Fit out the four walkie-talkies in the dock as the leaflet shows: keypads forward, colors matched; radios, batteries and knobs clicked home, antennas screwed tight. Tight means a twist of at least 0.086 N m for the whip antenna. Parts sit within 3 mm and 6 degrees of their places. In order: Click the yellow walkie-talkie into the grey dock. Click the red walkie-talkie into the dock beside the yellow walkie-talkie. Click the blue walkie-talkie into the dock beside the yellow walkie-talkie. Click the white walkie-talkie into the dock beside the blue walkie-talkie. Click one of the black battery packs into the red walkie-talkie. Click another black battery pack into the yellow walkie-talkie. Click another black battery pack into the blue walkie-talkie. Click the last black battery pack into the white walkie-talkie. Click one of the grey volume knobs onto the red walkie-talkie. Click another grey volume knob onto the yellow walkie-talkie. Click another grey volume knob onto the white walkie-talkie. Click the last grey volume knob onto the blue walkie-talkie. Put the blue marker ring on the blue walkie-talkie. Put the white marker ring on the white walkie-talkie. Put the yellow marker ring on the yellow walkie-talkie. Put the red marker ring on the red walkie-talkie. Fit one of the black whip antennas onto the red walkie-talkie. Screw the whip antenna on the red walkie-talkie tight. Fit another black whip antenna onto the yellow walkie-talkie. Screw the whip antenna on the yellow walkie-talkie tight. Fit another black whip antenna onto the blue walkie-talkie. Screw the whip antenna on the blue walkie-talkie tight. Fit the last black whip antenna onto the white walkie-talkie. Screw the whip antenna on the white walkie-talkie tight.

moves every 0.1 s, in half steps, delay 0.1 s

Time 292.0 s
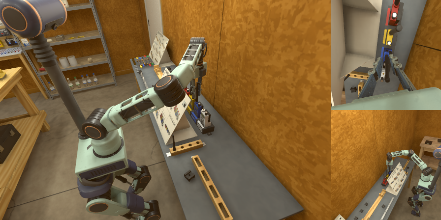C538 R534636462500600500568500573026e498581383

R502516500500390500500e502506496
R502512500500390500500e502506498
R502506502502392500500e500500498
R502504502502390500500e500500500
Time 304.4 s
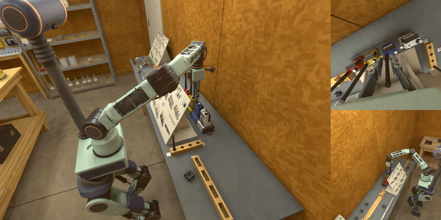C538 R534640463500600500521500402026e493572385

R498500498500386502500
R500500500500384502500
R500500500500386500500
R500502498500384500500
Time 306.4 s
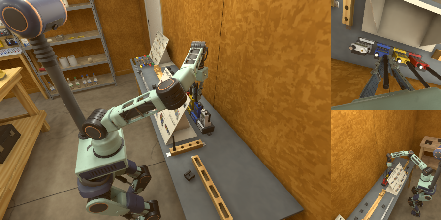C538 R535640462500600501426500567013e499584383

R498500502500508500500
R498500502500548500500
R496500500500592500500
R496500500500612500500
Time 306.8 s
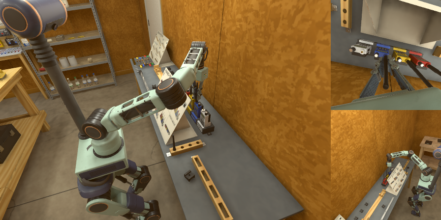C538 R535640462500600501436500577013e499583383

R496500500500618500500
R494500500500620500500
R494500500500620500500
R492500500500616502500
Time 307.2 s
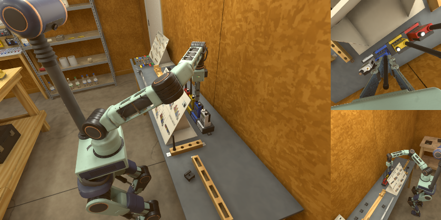C538 R535640462501600501516499599013e496577383

R492500500498616502500
R492500500498618502500
R490500500500618502500
R490500502500616502500
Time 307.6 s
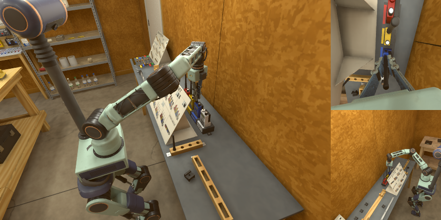C538 R535640462501600500586499552013e492571385

R490500502498620502500
R490500502498618502500
R490502504500616502500
R492502504500616502500
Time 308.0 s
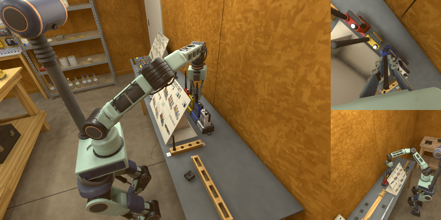C538 R535640462501600500595499468013e488565388

R492502504500616502500
R492502504500618502500e492490510
R494502506500616502500e498496506
R494502506500618502500e500500504
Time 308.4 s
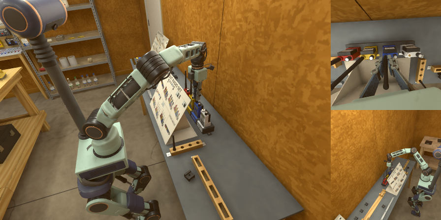C538 R535640463500600500528500404013e485561391

R494502506500620502500e504504500
R496502506500618502500e502502502
R496502504500616502500e500500502
R498502504500618502500e502504498
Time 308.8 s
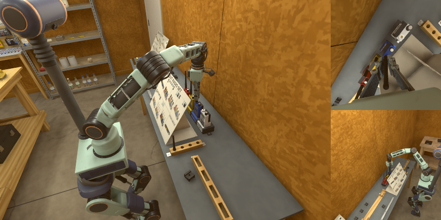C538 R535641463500600500454500411013e485561391

R498502504500618500500e500500500
R498502502500618500500e500500500
R498502502500610502500
R498502502500570502500
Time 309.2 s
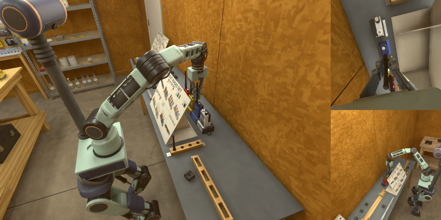C538 R535641463500600501403500478013e485561391

R498502502500526500500
hold
hold
R498502502500500500513
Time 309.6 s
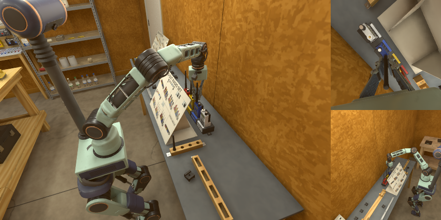C538 R535641463500600501400500509013e484560392

hold
hold
R500500500
R500500500500492500500
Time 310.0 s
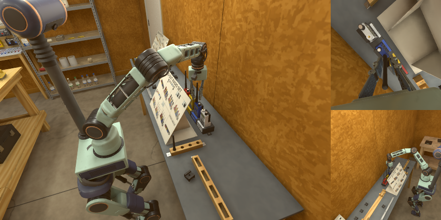C538 R535641463500600501400500509026e484560392

R500500500500452500500
R500500500500408500500
R500500502500388502500
R498500502500386502500
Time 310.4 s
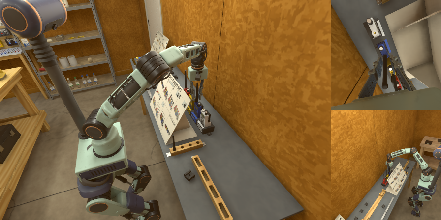C538 R535641463500600501404500473026e486562390

R498500502502384500500
R498500500502384500500
R498500498500386500500
R496500500500384500500
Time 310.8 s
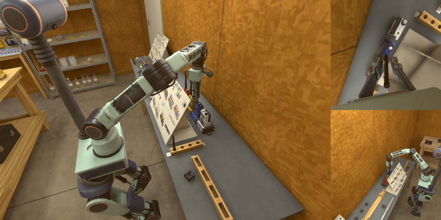C538 R534641463499600501457500410026e490568387

R496500500500384500500
R498500498500384500500
R500502500500384500500
R500500500500382500500e520534492
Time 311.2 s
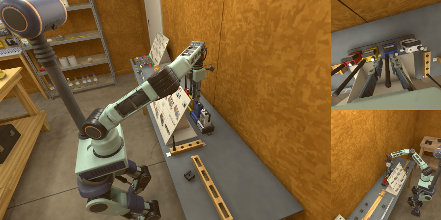C538 R534641463500600500541500409026e494573385

R500500498500386500500
R500500498500384502500
R500500498500386500500
R502500500500384500500
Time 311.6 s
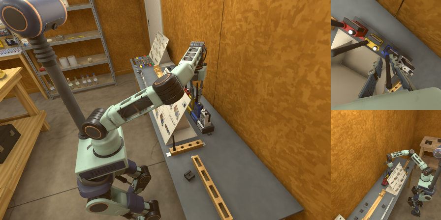C538 R534641462500600500596500472026e497580383

R502500498500384500500e506512498
R502502500500384500500
R502500498500384500500e504510498
R502500498500384500500e498496498
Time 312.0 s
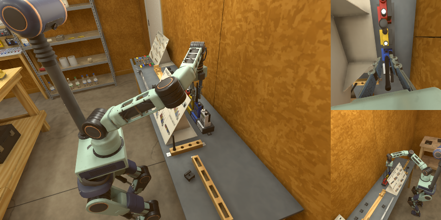C538 R534641462500600500583500555026e499583383

R502500500502386500500
R502500502500384500500e496494500
R502502502500384500500
R500498502500384500500e500504498
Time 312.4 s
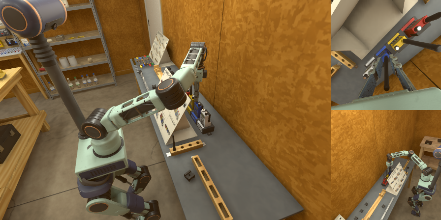C538 R535641462500600501512499599026e499583382

R502500500502384500500e500498500
R502500502500390500474
R500500502500432500500
R500500502500476500500
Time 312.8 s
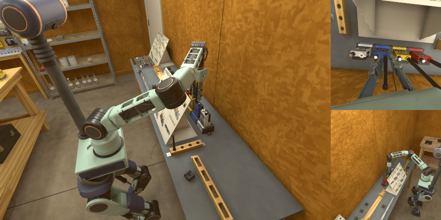C538 R535641463500600501433500574026e499584383

hold
hold
hold
R496500502502508500500
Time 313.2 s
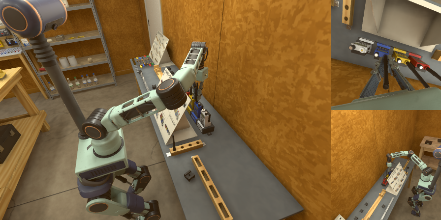C538 R535641462500600500425500567013e499584383

R496500500500550500500
R496500500500592500500
R496500500500612500500
R494500500500616500500
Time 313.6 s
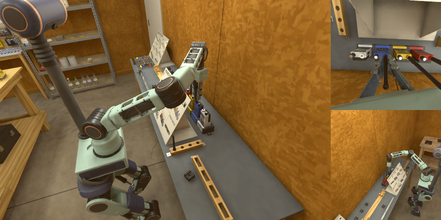C538 R535641462501600501461499592013e498580383

R494500500500620502500
R492500500500618502500
R492500500498616502500
R490500500498618502500
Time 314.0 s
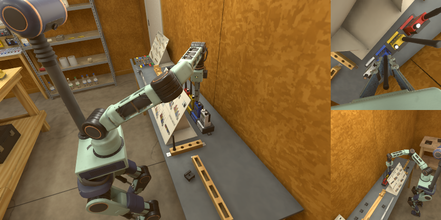C538 R535641462501600501536499593013e495576383

R490500500500618502500
R490500502500616502500
R490500502498616502500
R490500502498616502500
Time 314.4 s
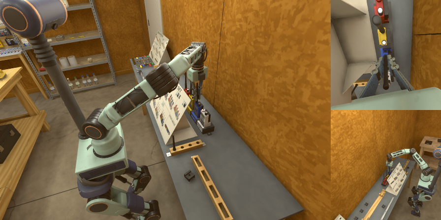C538 R535641462501600500595499533013e491569385

R490500504500618502500
R490500504500616502500
R492500504500618502500
R492500504500618502500
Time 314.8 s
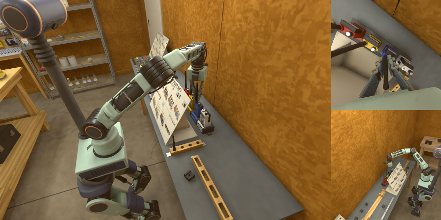C538 R535641462501600500586499449013e487564389

R492500506500618502500e490490512
R494500506500618502500e500500506
R496500506500620502500e500500504
R498500506500620500500e502500502
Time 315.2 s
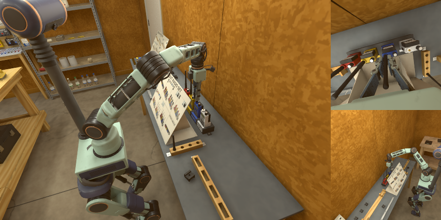C538 R534641462500600500518500402014e485561391

R500500506500618500500e502502498
R500500504500620500500e500500500
R500500502500620500500e500500500
R500500502500618500500e498500500
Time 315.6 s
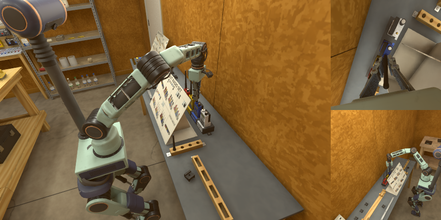C538 R535641463499600500436500423014e485561391

R502502500500618500500e500500498
R502502496498608500500
R500502498500568500500
R498500498500526500500
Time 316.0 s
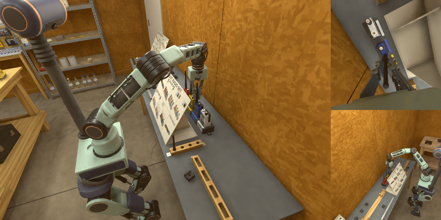C538 R535641463500600501400500497014e485561392

hold
hold
R498500498498500502513
hold
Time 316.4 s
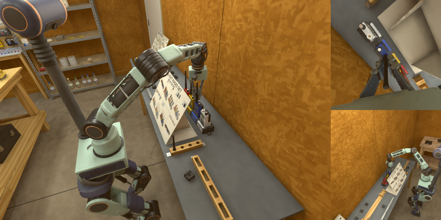C538 R535641463500600502400500508013e484560392

hold
hold
R500498500
R500484500
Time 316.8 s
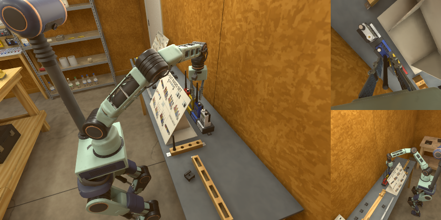C538 R535641463499600501400499508026e484560392

R502464500
R502438500
R502416502
R500402502
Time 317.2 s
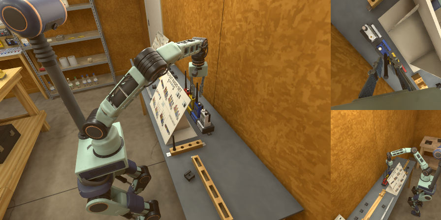C538 R535633463500600501400499508026e483558392

R500402500
R498410494500494500500
R492420484500482500500
R477438456500454500500
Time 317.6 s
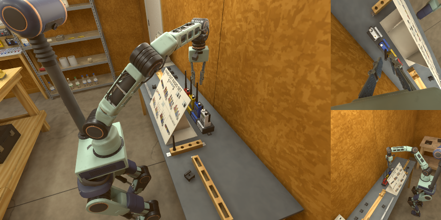C538 R535613463500600501400500506026e479555395

R463456427500426500500
R451470409500408500500
R445480403500398500500
R443492401500394502500
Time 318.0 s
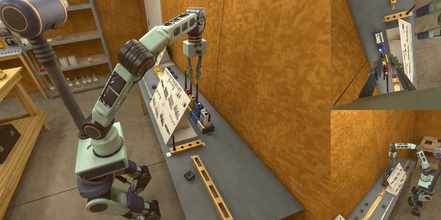C538 R527602449500600501409501458026e471549382

R443502399500392502500e455498395
R443518399500394502500e468520386
R443534401498396502500e480540380
R445558405498400502500e492560380
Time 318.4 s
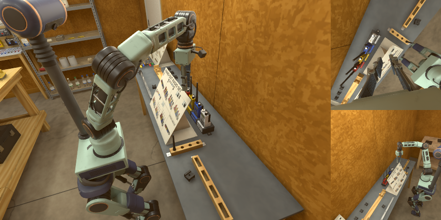C538 R515603428501600501466501406026e460547359

R449580411498404502500e498578384
R455596423500416502500e503586396
R459604433500426502500e501590410
R463608439498432502500e499590422
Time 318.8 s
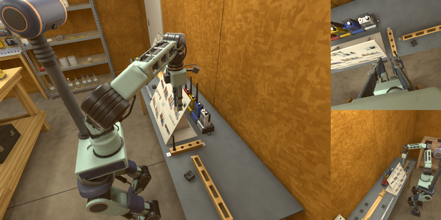C538 R504619408501600501535500406026e458563334

R467604446498442502500e495586434
R476576464500458502500e493560456
R484550476500474502500e486526476
R492524490498488502500e490502492
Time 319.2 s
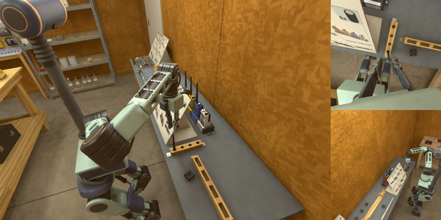C538 R497641396500600501572500431026e456581318

Re496496500
R500500500500500500500
hold
hold
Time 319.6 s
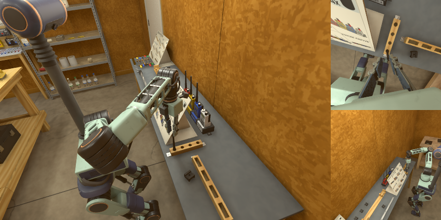C538 R497643396500600500574500433026e456581318

R506514494
R510530490
R506540492
R500540498
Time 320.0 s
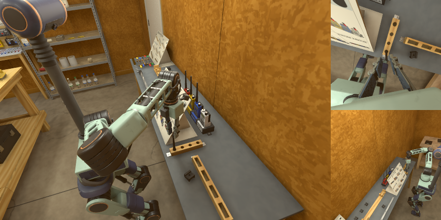C538 R498646394500600500574500433026e455582317

R498528500e504512496
R500514500500500498474e504510498
hold
hold
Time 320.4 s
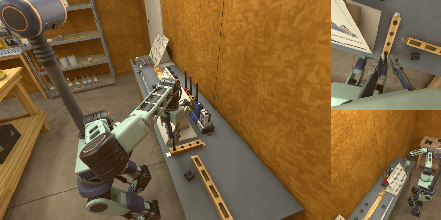C538 R498652394500600500574500433026e456584316

hold
hold
hold
R500498500
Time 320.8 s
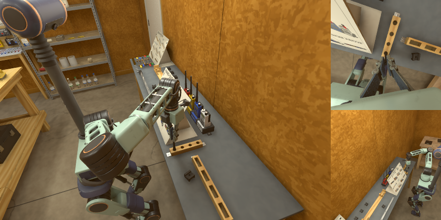C538 R498652394500600500574500433008e456584316

R500484500
R502468500
R502444500e496480510
R506424500498496502500e498474512
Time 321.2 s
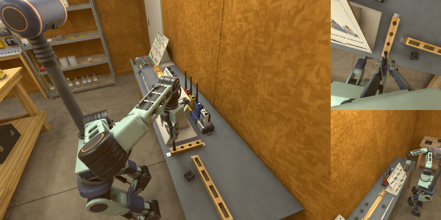C538 R498649394500600500574500433008e455583317

R524414500498484502500
R548414503500466500500e514460532
R576418509500444500500e533460546
R592430517500426500500e547464557
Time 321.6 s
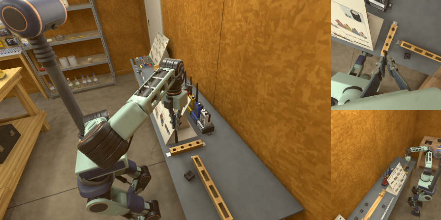C538 R503631394500600500582500443008e456576321

R602438527500412500500e551460571
R601444537500406498500e551458581
R589450551500402496500e549460585
R579458563500400496500e549470587
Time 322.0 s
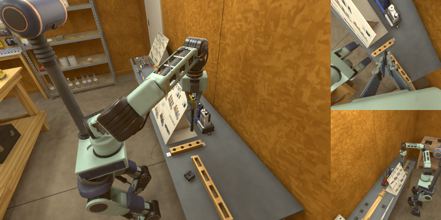C538 R523617400498600500600502502008e468568336

R565466575502400496500e547478589
R553472587502400496500e543486591
R537484597502402496500e543498589
R527498608502400496500e543504589
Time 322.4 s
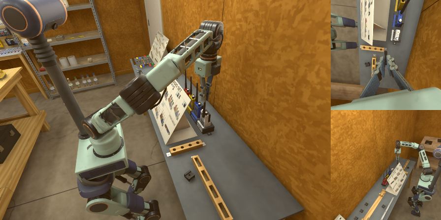C538 R537608415498600500573501568008e479564355

R515522604502412498500e535508574
R503538594502426498500
R499542564502452498500
R498536536502472498500
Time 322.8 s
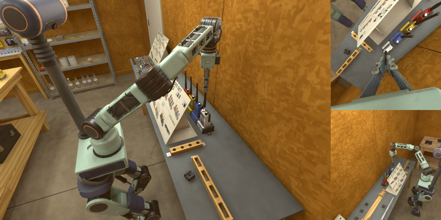C538 R541611437499600500517500599008e487566372

R498522514
R498508506500496500500
hold
hold
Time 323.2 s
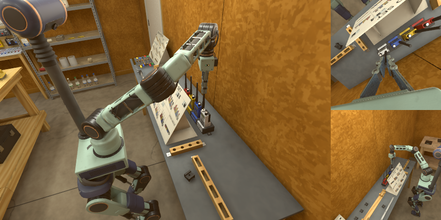C538 R541616442500600501504499600008e489568373

R502502498
R502506496502500500500
R502510496
R500512498
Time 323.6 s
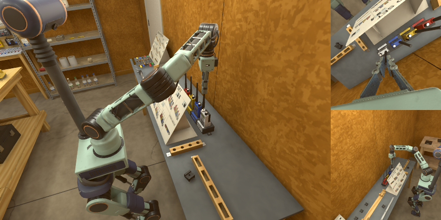C538 R541617441500600501504499600008e489569373

R500516500
R500518500500508500500
R500512500500548500500
R498506498500590500500
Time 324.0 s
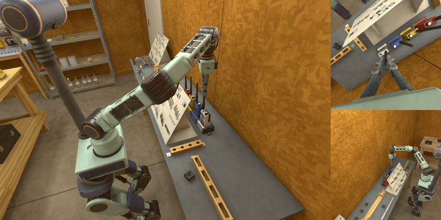C538 R541620441500600501506499600008e489570372

R498506498498610500500
R496506496498614502500
R494506496498614502500
R494506496498616502500
